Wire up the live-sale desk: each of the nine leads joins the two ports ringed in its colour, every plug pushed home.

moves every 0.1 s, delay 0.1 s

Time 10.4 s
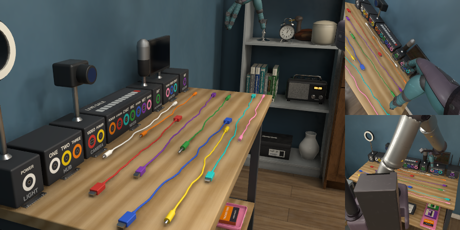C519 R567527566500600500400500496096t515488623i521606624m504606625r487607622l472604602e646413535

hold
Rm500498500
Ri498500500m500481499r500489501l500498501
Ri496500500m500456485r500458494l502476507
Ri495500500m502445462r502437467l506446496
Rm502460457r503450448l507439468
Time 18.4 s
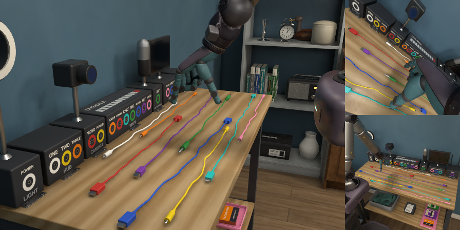C519 R518564466512599498408511538072t515488623i515606624m506544574r490540566l479539560e579433443

R488498467501499504500e491498478
R490498469501499505500e493498480
R491498472500499505500
R493497474500499505500
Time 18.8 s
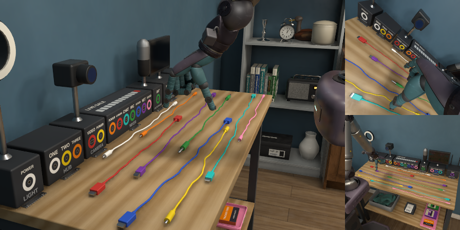C519 R513564455507600500408506538072t515488623i515606624m506544574r490540566l479539560e576432436

R495497477500499504500e498499485
R496497480500499504500e498499486
R497498483
R498498487500499502500
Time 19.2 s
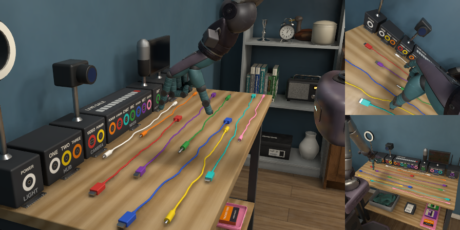C519 R511563448502600500407502536072t515488623i515606624m506544574r490540566l479539560e575432431

R498498490500500502500
hold
R500499497
hold
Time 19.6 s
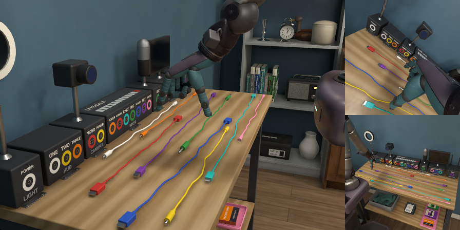C519 R510563444500600500407500536072t515488623i515606624m506544574r490540566l479539560e575432429

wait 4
R502499501
hold
hold
hold
R495503503499506501500t500504501i500496501
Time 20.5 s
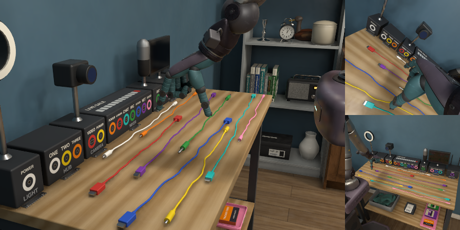C519 R510562444500600500407500536072t515488623i515606624m506544574r490540566l479539560e575432429

R489507506498512501500t500505501
R484510508497516501500i500495501
R482511508497518502500t500507501i500492501
R481511508497519502500t500506500
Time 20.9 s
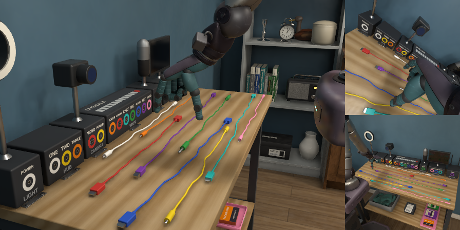C519 R506565446499600498412500548064t515493624i515600625m506544574r490540566l479539560e570433427

R482511508497520502500t500506500i500495500
R482511508498520502500t500504500i500496500
R482511508498519503500t500505499i500496499
R482511508498519503500t500505498i500496497
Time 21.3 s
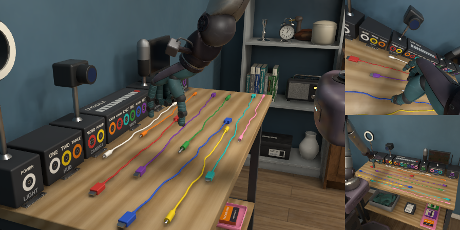C519 R500569448496600495426500567053t515500624i516592626m506544574r490540566l479539560e561437421

R482511509498519503500t500505495i500495493e474520467
R482511509498519503500t499505493i499495492e475523461
R481510508498519503500i499496492e476523466
R481510508499519504500t500506491i500496492e479520482
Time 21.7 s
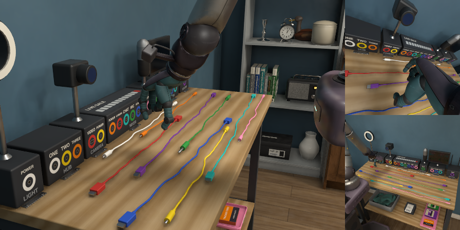C519 R493573451492599494442500581041t515508618i515584618m506544574r490540566l479539560e552444411

R481510508499520504500t501506491i501496492
R482511509499520503500t501506492i501495494
R483511508498520503500t501505495i501495497
R483512508498520503500t500504498i500495499
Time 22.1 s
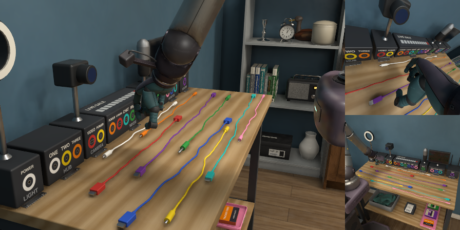C519 R486576454486599495462499592031t516515608i516578608m506544574r490540566l479539560e545450407

R483512507499520503500t500504499
R482511507499519504500t501505499i501495499
R482511507499519504500i501495500
R482511508499519504500t501503500i501495500
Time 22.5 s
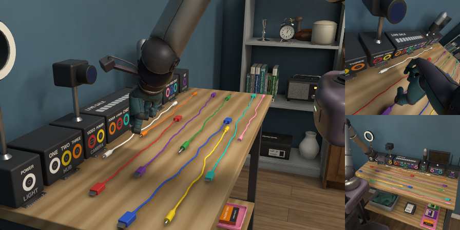C519 R479580456482598497483500599023t517520607i517573607m506544574r490540566l479539560e539454412

R482511508500520504500t500502500i500495500
R482512507500519503500i500495500e481522503
R482512507500519503500t500503500i500495500
R483513507500519504500t500504500i500495500
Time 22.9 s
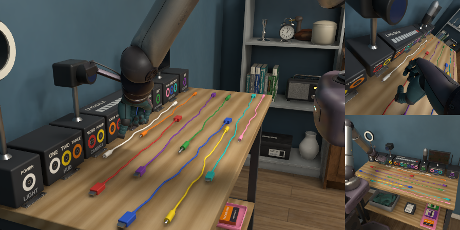C519 R473584459478597502506500600017t517523606i517566608m506544574r490540566l479539560e533461414

R485515506501519504500t501504500i501495500
R489517504501519504500t501504500i501495500
R493518503501518503500t501504500i501495500
R497513502t500504500i500495500
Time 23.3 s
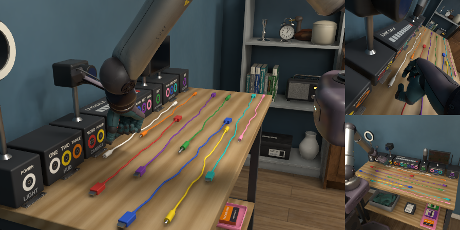C519 R468590461475596508528500596009t518528607i518560608m506543574r490540566l479539560e527469415

R499507501500506501500t500504500i500497500
Rt500504500
Rt500504500
Rt500504500
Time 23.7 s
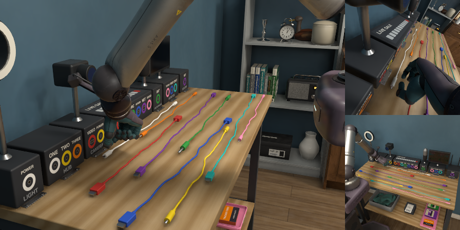C519 R467592461474596510535500593002t518533607i518557608m506543574r490540566l479539560e525473415

Rt500501500
R497500502t500504497i501494497m500500499r500500498l500500498
R490502504t500501498i500497498m500501500r500500499l500500499
R483505506500501500500t500507496i501493496m500500498r500500498l500500498
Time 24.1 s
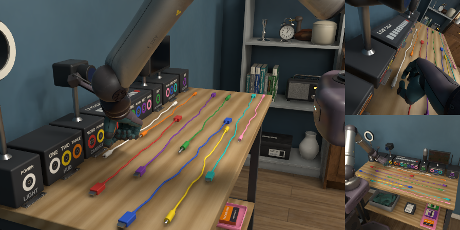C519 R466592461474596510535500594000t518537605i519554607m506543573r490540565l479539559e525474415

R478508507t500500502i500503502m500500501r500500501l500500501
R481512506t500499502i499504502
R488516504e491521501
R495518502
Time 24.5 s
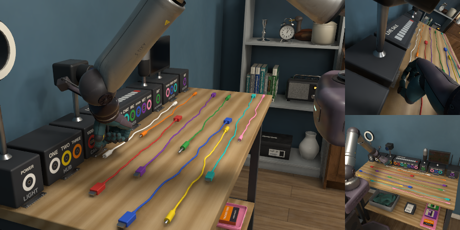C519 R459596463475596510536500593000t518538606i519556607m506544574r490540566l478539560e522479418

R498516501
R502512500
R506506499
R510502498
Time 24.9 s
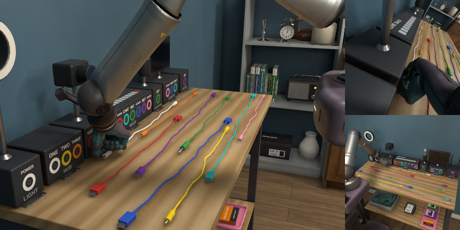C519 R459601463475596510536500593000t518537606i519557608m506544574r490540566l478539560e520484418

R514499496
R516499495
R518499494
R517499494
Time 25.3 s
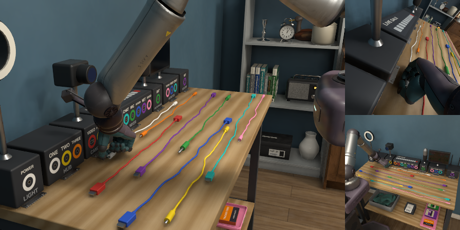C519 R463601462474596510536500593000t518537606i519557608m506544574r490540566l478539560e520483416

R514499495
R510498497500496500500
R506494499500488501500
R502489501500478501500e509484489
